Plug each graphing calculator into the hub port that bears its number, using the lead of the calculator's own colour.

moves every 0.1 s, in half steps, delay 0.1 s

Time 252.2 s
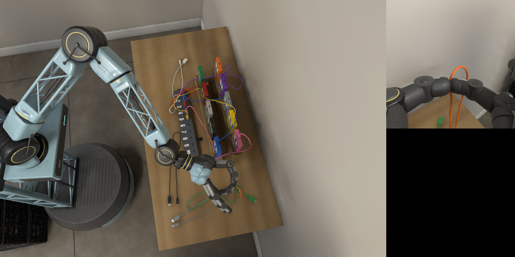C569 R538760294591517462461504408000t500488658i530594676m500507661r470595676e411695400

R534532424489468477500e599586409
R535528419493478484500e581570408
R538524417e559550418
R540524418e548544424
R541532417e544546425
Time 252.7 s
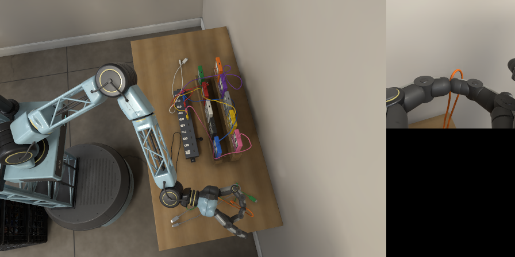C569 R548767273598500481481500402000t500488658i530594676m500507661r470595676e433713377

R541546419e541554428
R538554425e537558429
R533562436e533562436
R525568443e527562445
R517568460e521558456
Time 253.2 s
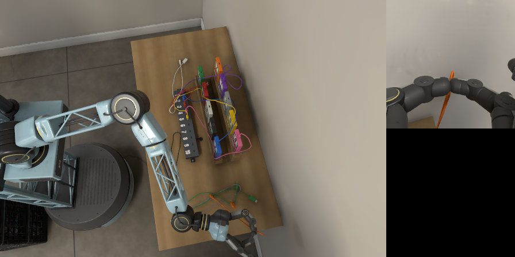C569 R558779253598500482482500402000t500488658i530594676m500507661r470595676e444728358

R510564476e514550472
R504548487t500505497m500491494r500499500e508536486
R501532493t500503498m500493496e506524492
R500514494i500504498m500494496r500504498
Ri500507497r500507497
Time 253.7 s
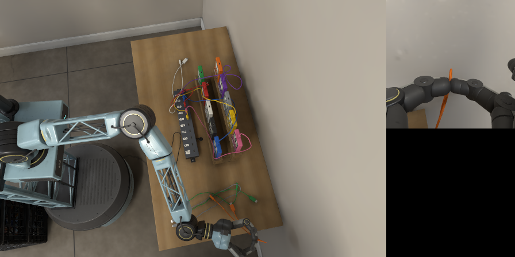C569 R561794247598500481481500402000t500488658i530594676m500507661r470594677e447739351

Ri500508496r500508496
Ri500506497r500506497
hold
R499498501i500502499r500503499
R497488508r500502499
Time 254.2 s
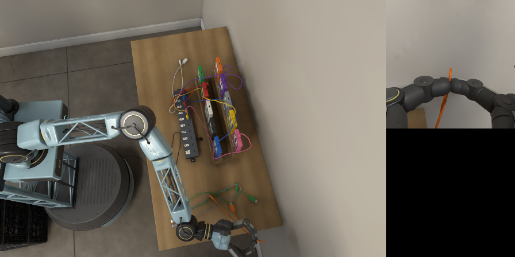C569 R561794247598500481481500402000t500488658i530603672m500507661r470603672e448740350

R493474516i500501499
R484446533i500501499e484452538
R476422549e475432559
R467412569501504504500m500493496r500499500e462414578
R462416578501506510500t500504498i500497502r500497501e448402589
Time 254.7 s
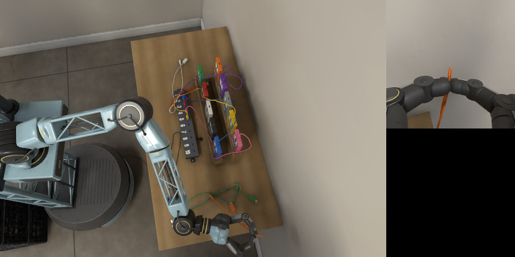C569 R558784253598500481481500402000t500488658i530604671m500507661r470605671e445730358

R455420585503508511500i500494503m500492495r500495503e436398592
R449422588503508511500t500505497i500493504m500491494r500494503e425398592
R443428591503508511500t500506497i500494503m500490494r500494503e415398588
R441430591503510511500i500496502e405400583
R438430588503510511500i500497501r500497501e397404575
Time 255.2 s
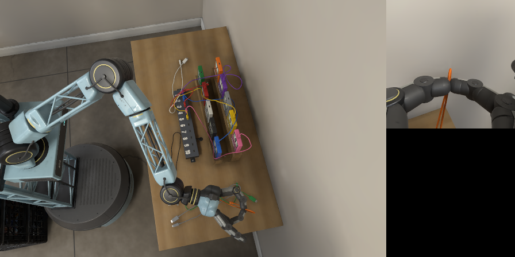C569 R545763276596509474474501403000t500488658i530598675m500507661r470598675e427704382

R436430583501508513500m500489493r500498501e390406565
R435436576501508513500e388414552
R434442569503508511500e388422544
R435452565504508510500e391434538
R434462564503506508500
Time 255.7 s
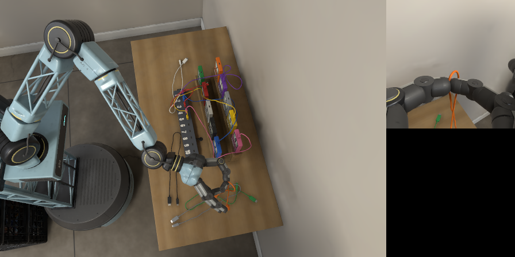C569 R528746297592520467467500406000t500488658i530595676m500507661r470595676e398680399

R432468562501506510500e391436516
R432478559501508510500e391434499
R429490557501508510500e397442496
R434502552503508511500e411466510
R439510549503510511500e425490530
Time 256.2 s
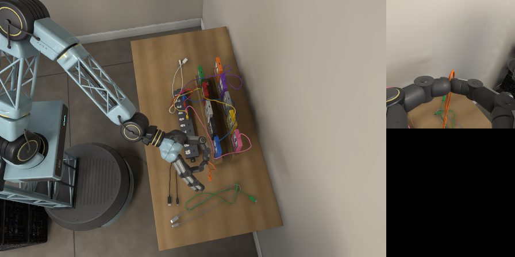C569 R509740314588529462461499408000t500488658i530595676m500507661r470595676e369663403

R449514540e442506535
R459516530500504503500e460510531
R473514518e476510524
R486510511m500490494e489508517
R494506506t500504498i500499500m500493496r500499500e494506508
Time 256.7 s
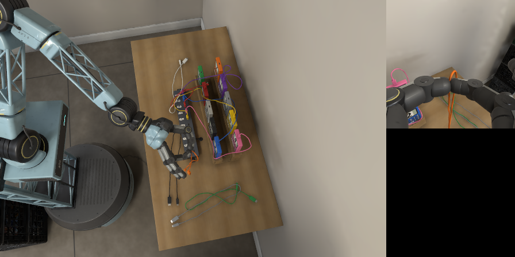C569 R496743323584534458456498410000t500488658i530595676m500507661r470595676e356663410

Rt500503498i500503499m500494496r500503499e497502503
Ri500506497r500506497
Ri500508497r500507496
Ri500506497r500506497
Ri500504498
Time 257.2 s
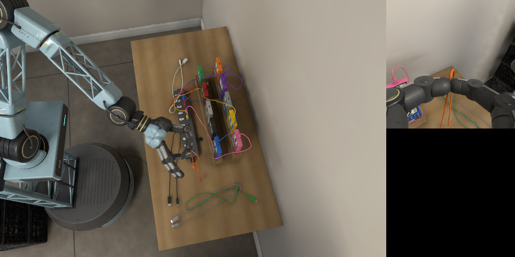C569 R496744324584534458456498410000t500488658i530600674m500507661r470599674e355664412

Rr500503499
Ri500502499
Rr500501499
hold
hold
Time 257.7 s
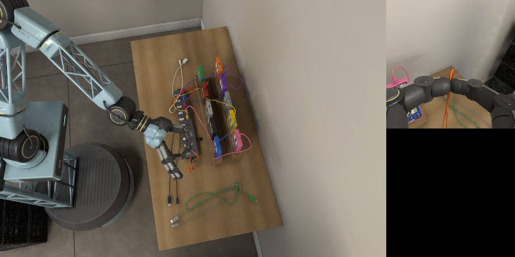C569 R496744324584534458456498410000t500488658i530604672m500507661r470604672e355664411

hold
hold
hold
hold
hold
